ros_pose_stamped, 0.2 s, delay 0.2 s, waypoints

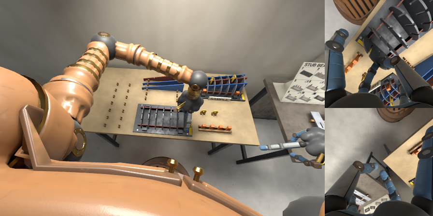R 378 -517 247, 0 0 -100, 97 23 0, 14, tips 0 -17 179, 144 0 159, 0 17 179, -143 0 160. L 487 -20 151, -1 0 -100, -20 98 0, 0, tips 0 8 178, 116 0 177, 0 -9 178, -117 0 177. Base. Head 17 62. Camera 98 16 867, 45 14 -88, 29 -96 0
right_pose: {position: {x: 0.3781, y: -0.5168, z: 0.2468}, orientation: {x: -0.619, y: -0.786, z: -0.001, w: 0.001}}
right_gripper: {position: 0.0143}
right_thumb: {thumb_x: 0.0000, thumb_y: -0.0172, thumb_z: 0.1787}
right_index: {index_x: 0.1443, index_y: -0.0002, index_z: 0.1592}
right_middle: {middle_x: -0.0002, middle_y: 0.0168, middle_z: 0.1788}
right_ring: {ring_x: -0.1429, ring_y: -0.0001, ring_z: 0.1604}
left_pose: {position: {x: 0.4867, y: -0.0202, z: 0.1513}, orientation: {x: 0.100, y: -0.995, z: 0.001, w: 0.004}}
left_gripper: {position: 0.0000}
left_thumb: {thumb_x: 0.0000, thumb_y: 0.0081, thumb_z: 0.1775}
left_index: {index_x: 0.1161, index_y: -0.0003, index_z: 0.1767}
left_middle: {middle_x: -0.0004, middle_y: -0.0088, middle_z: 0.1778}
left_ring: {ring_x: -0.1165, ring_y: 0.0000, ring_z: 0.1768}
base: {forward: 0.0000, left: 0.0000, turn_left: 0.000}
head: {pan: 0.297, tilt: 1.075}

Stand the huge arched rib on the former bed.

right_pose: {position: {x: 0.3782, y: -0.5166, z: 0.2468}, orientation: {x: -0.616, y: -0.788, z: 0.000, w: -0.003}}
right_gripper: {position: 0.0150}
right_thumb: {thumb_x: 0.0000, thumb_y: -0.0179, thumb_z: 0.1790}
right_index: {index_x: 0.1469, index_y: 0.0003, index_z: 0.1565}
right_middle: {middle_x: -0.0002, middle_y: 0.0173, middle_z: 0.1793}
right_ring: {ring_x: -0.1469, ring_y: 0.0000, ring_z: 0.1564}
left_pose: {position: {x: 0.4860, y: -0.0199, z: 0.1432}, orientation: {x: 0.101, y: -0.995, z: 0.001, w: 0.001}}
left_gripper: {position: 0.0004}
left_thumb: {thumb_x: 0.0000, thumb_y: -0.0178, thumb_z: 0.1574}
left_index: {index_x: 0.1157, index_y: -0.0003, index_z: 0.1768}
left_middle: {middle_x: -0.0003, middle_y: 0.0286, middle_z: 0.1454}
left_ring: {ring_x: -0.1165, ring_y: 0.0000, ring_z: 0.1769}
base: {forward: 0.0000, left: -0.0002, turn_left: -0.001}
head: {pan: 0.296, tilt: 1.075}
